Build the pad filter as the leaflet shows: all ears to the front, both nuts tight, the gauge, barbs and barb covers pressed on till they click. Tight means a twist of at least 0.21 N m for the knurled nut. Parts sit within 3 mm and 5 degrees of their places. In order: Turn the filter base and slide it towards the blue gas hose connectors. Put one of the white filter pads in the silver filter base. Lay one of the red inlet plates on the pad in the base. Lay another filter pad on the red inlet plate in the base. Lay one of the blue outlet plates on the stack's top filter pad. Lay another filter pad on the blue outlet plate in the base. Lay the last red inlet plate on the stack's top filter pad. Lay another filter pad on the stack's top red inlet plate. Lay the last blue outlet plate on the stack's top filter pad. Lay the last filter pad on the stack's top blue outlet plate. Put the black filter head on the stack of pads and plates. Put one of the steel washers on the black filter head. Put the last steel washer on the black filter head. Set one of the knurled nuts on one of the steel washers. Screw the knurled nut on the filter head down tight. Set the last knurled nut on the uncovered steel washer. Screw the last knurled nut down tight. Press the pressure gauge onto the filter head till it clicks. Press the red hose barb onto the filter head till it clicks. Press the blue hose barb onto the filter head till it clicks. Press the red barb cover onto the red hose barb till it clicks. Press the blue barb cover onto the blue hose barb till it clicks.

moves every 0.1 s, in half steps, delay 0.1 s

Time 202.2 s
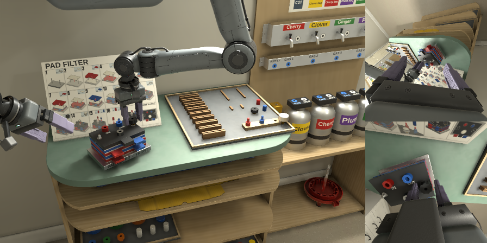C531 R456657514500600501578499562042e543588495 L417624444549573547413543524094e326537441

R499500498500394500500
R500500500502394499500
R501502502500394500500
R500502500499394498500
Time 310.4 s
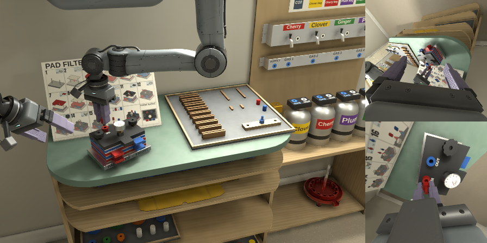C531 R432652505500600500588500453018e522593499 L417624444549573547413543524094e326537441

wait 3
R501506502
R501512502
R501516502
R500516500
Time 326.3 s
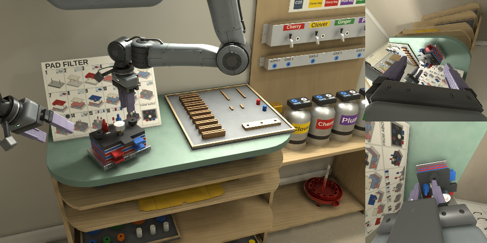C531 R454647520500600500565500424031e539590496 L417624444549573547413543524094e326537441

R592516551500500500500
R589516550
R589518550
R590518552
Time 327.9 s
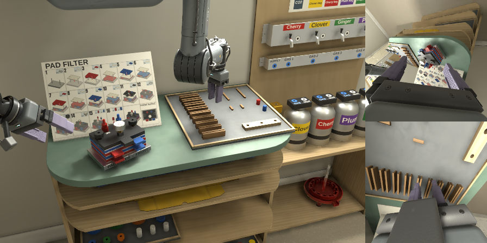C531 R535662564500600500565500424031e508590477 L417624444549573548413543524094e326537441

R590516552
R590516552
R591516549
R591516549
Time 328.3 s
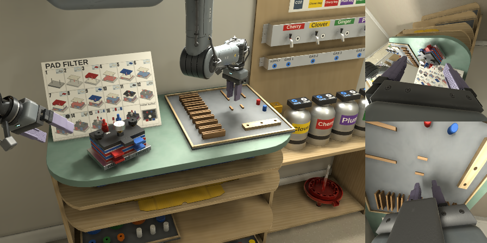C531 R555665575500600500565500424031e513593494 L417624444549573547413543524094e326537441

R591516549
R589516550e570490569
R582516547
R566514536
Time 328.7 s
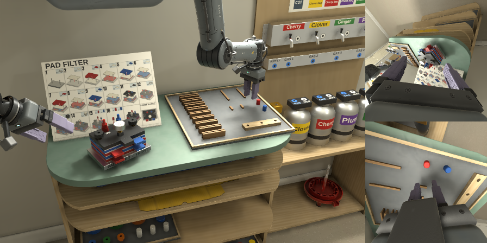C531 R575669585500600500565500424031e526592510 L417625444549573547413543524094e326537441

R541512524
R520508509
hold
R500500500
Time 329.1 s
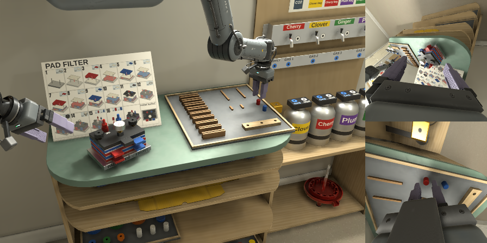C531 R583671590500600500565500424031e535589519 L417624444549573547413543524094e325537441

hold
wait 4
R500494500502502496500
R500488500505506492500
R500488500507514486500
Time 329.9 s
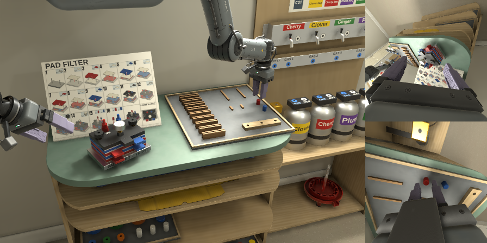C531 R583671590501600501564500423031e534589518 L417624444549573547413543524094e325537441

R501488502512520478500
R498490501514522474500
R496494500514524474500
R496496500514524474500
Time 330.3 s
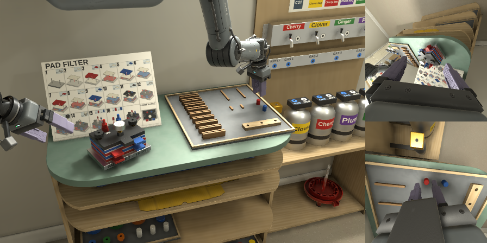C531 R583668590517598507553497415031e533591508 L417624444549573547413543524094e325537441

R494500499513522473500
R493506497513522473500
R495510496515522476500
R496510498511516481500
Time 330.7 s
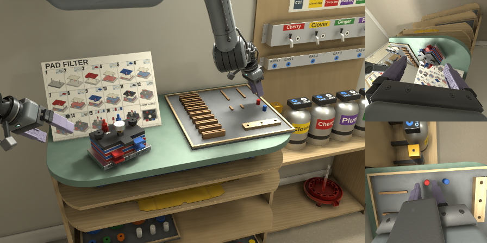C531 R581668590538592512536497407031e538590500 L417624444549573547413543524094e325537441

R498508497506510487500
R500502500
hold
hold
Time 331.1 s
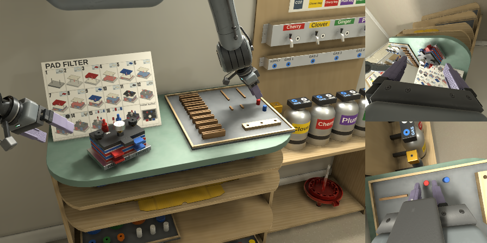C531 R581670589548587514528500404031e540590500 L417624444549573547413543524094e325537441

hold
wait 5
R501502502499500506500
R501502502496500512500
R503504501493500523500
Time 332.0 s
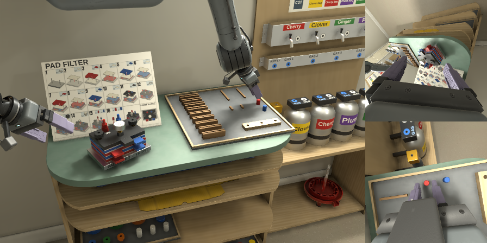C531 R581670589547587513528500404031e539590500 L417624444549573547413543524094e325537441

R506504501492500531500
R504504500491500534500
R506504501489500535500
R504504500488500534500
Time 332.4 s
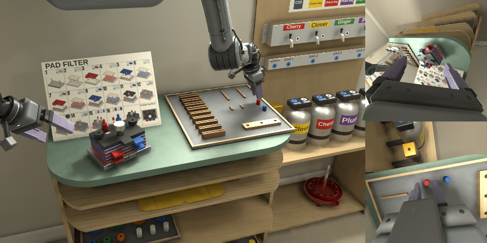C531 R582671590527596508528500404031e533591505 L417624444549573547413543524094e325537441

R504502502490500533500
R501502502493500526500
R500500500495500518500
hold
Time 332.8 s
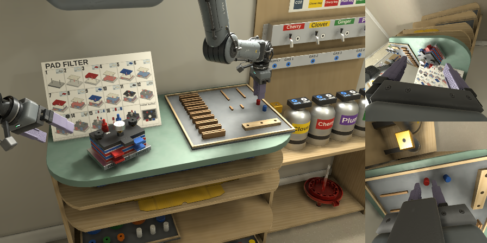C531 R583671590504600501528500404031e531590518 L417624444549573548413543524094e325537441

R500500500
hold
hold
hold
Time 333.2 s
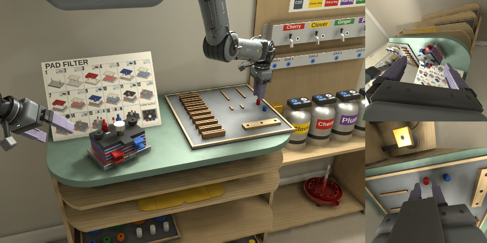C531 R582672590500600500528500404031e531590520 L417624444549573547413543524094e325537441

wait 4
R500516500
R500532500
R500536500
R500532500
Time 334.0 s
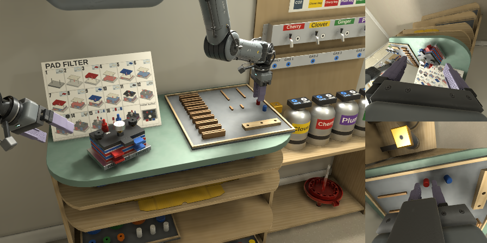C531 R582674590500600500528500404031e532589521 L417624444549573547413543524094e325537441

R500520500
hold
hold
R499500498500500500495
hold
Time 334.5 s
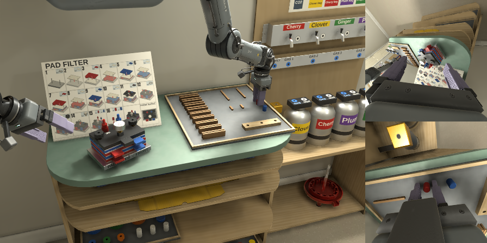C531 R583679590500600500528500404031e534588522 L417624444549573547413543524094e325537441

hold
R500500500500500500495
hold
R500500500500500500495
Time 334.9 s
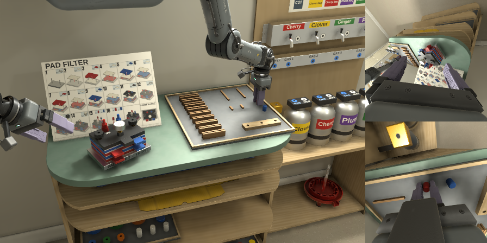C531 R582679590500600500528500404022e534589522 L417624444549573547413543524094e325537441

hold
R500500500500500500495
hold
hold
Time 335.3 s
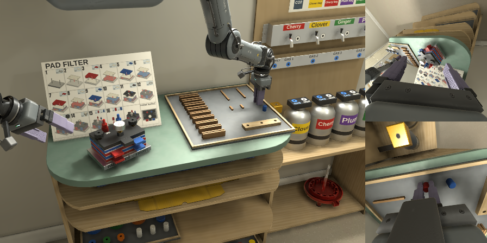C531 R582680590500600500528500404015e534589522 L417624444549573547413543524094e325537441

R500500500500500500495
hold
R500500500500500500504
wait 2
R500484500
R494466499
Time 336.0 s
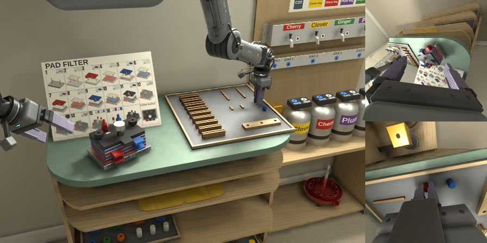C531 R582679590500600500528500404013e534589522 L417624444549573547413543524094e325537441

R467452490500496500500
R438448480498492501500
R413456472498490501500
R405466470500488500500
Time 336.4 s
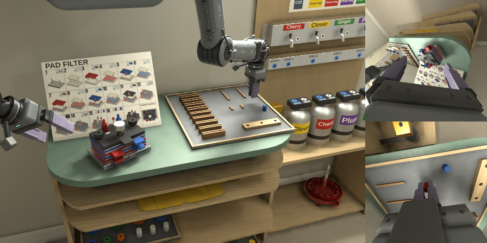C531 R573669587500600500532500405013e527592515 L417624444549573547413543524094e326537441

R399476468500488500500
R396482467498488501500
R397484469499488503500
R397484469501490502500
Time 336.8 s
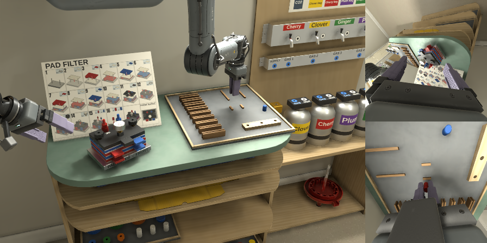C531 R551663580501600500541500409013e516594500 L417624444549573547413543524094e325537441

R399486468500490500500
R399486468498488501500
R399484468498488501500
R399484468500488500500
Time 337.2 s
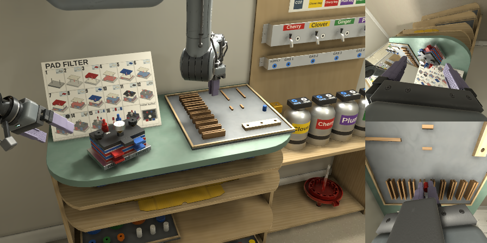C531 R528660573500600500548500412013e512592486 L417624444549573547413543524094e325537441

R401484464501488502500
R403484463499488503500
R401484461498488501500
R403484460500488500500
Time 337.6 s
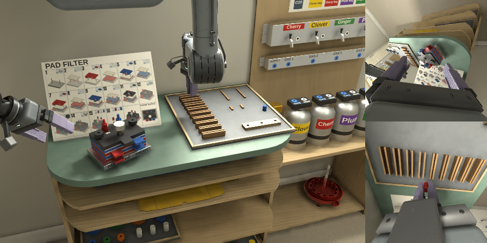C531 R506656565500600500556500417013e517590477 L417624444549573547413543524094e325537441

R404484454501488502500
R405484452499488503500
R407484448498488501500
R411482446500488500500e535500525
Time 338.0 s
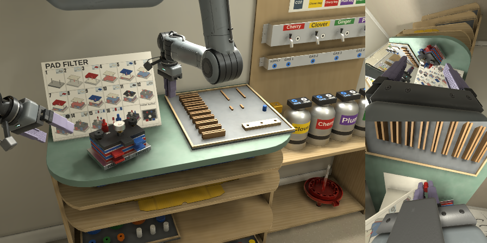C531 R485652555500600500563500423013e528589476 L417624444549573547413543524094e325537441

R413484442500488500500e528500529
R415484438498488501500e521502536
R419482433499488503500e514504541
R423484428501488502500e508506542
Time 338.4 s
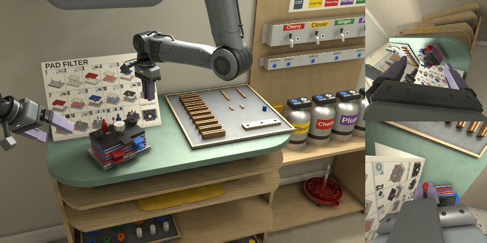C531 R466649541500600500570500429013e536589483 L417624444549573547413543524094e326537441

R427484426500490500500e495508544
R427484426498490501500e482510542
R425484424498488501500e470510538
R427486423500488500500
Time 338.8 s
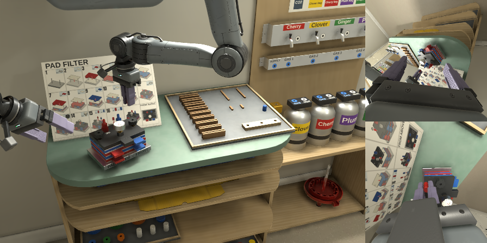C531 R450645524500600500576500435013e536591494 L417625444549573547413543524094e326537441

R428496425500490500500
R434506430498490501500
R449510447
R468510468500496500500
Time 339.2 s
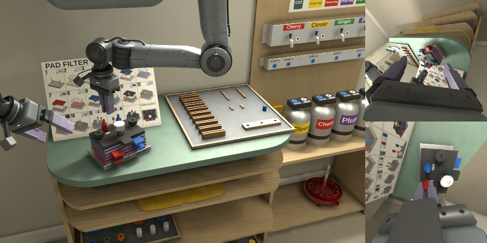C531 R435645508500600500581500441013e526593500 L417624444549573547413543524094e326537441

R487508487500498500500
R496502498
hold
hold
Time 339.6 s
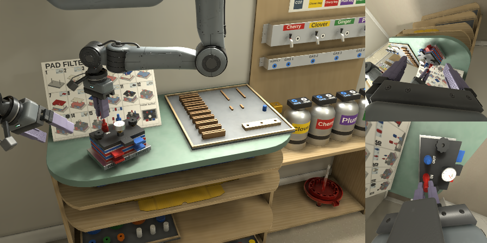C531 R432646505500600500581500442014e522593501 L417624444549573547413543524094e326537441

R500500500500500500504
R500500500500500500504
R500500500500500500504
hold
R500500500500500500504
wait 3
R500506500500500500490
R500512500
R500514500
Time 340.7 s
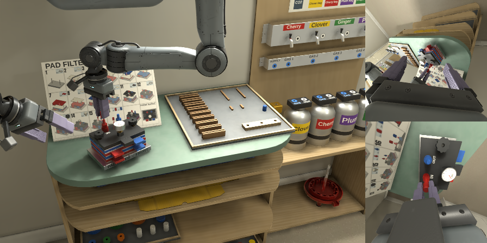C531 R432647505500600500581500442016e522593501 L417624444549573547413543524094e326537441

R500514500
R500518500
R500520500
R500520500
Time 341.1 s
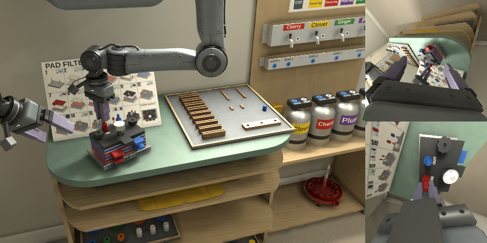C531 R432650505500600500581500442016e522593501 L417624444549573547413543524094e326537441

R500516500
R500512500
R500518500
R500520500
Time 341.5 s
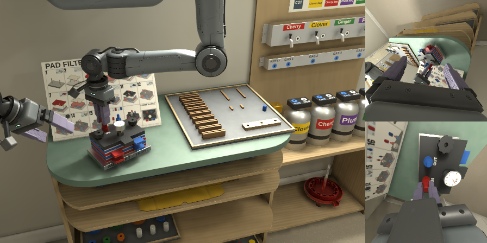C531 R432652505500600500581500442016e522593500 L417624444549573547413543524094e326537441

R500520500
hold
R500520500
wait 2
R500514500
R500508500
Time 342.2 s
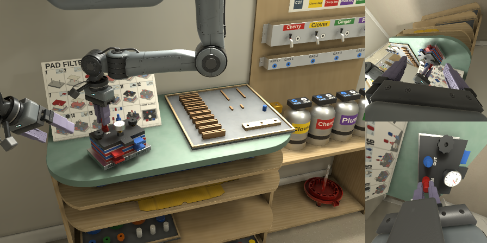C531 R432653505500600500581500442016e522593500 L417625444549573547413543524094e326537441

R500502500
R500498500
R500496500
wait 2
R500500500
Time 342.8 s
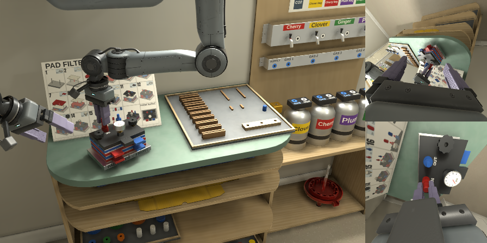C531 R432653505500600500581500442016e522593500 L417624444549573547413543524094e325537441

hold
hold
hold
R500500500500500500512
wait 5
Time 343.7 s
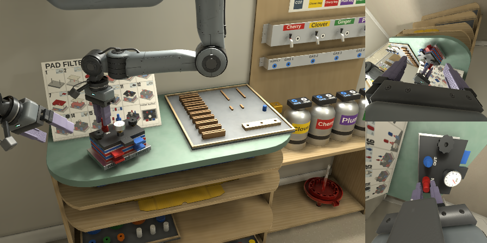C531 R432653505500600500581500442028e522593500 L417624444549573547413543524094e326537441

R500494500
R501476502
R511462514
R537464540500502500503
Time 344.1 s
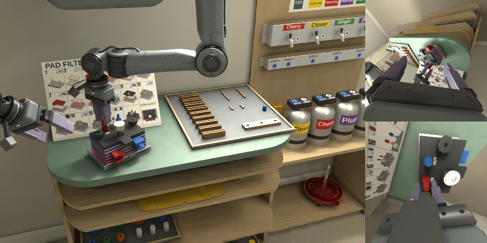C531 R432650505500600500581500442028e522593501 L417624444549573547413543524094e326537441

R560474564500504500500
R572488575499506498500
R574496579499506498500
R574500579502504499500
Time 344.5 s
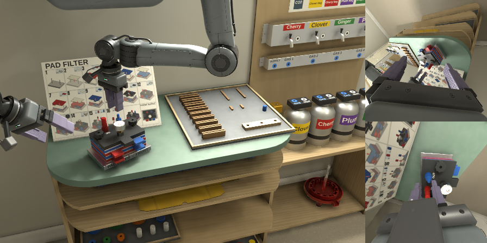C531 R443644518500600500580500440031e532592497 L417624444549573547413543524094e326537441

R575502580502504499500
R576502582500506500500
R577500579500506500500
R577500576502504499500
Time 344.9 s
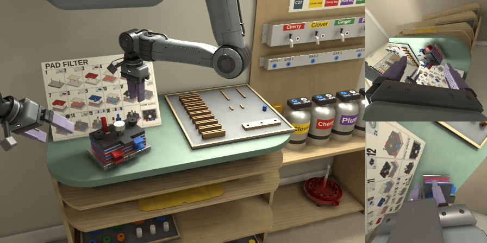C531 R460644535500600499577500437031e537589487 L417624444549573547413543524094e326537441

R581500574502504499500
R585500569502506499500
R589500564502506499500
R593500560502506499500
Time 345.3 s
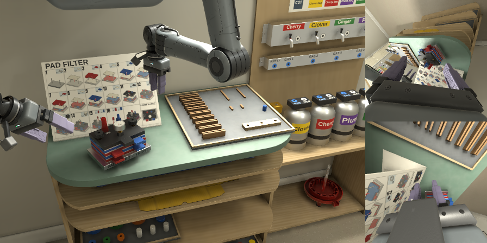C531 R478644551500600500575500434031e532589478 L417624444549573547413543524094e326537441

R596502553500506500500
R600502545500504500500
R604500536502504499500
R605500528501506497500
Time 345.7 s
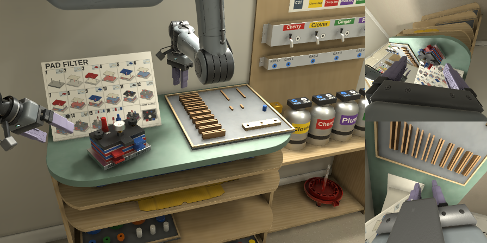C531 R500644563499600500572500431031e521589475 L417624444549573547413543524094e326537441

R607500522499506498500
R606500518500506500500
R605502516
R605506516502504499500
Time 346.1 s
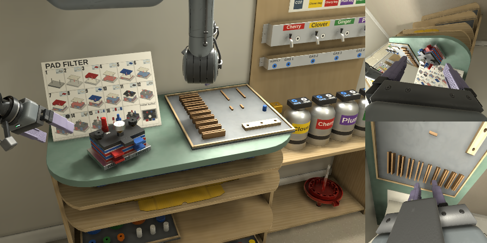C531 R524644567499600500569500428031e512590478 L417624444549573548413543524094e326537441

R605514516501506497500
R602528515499504498500
R601540516500504500500
R593550516
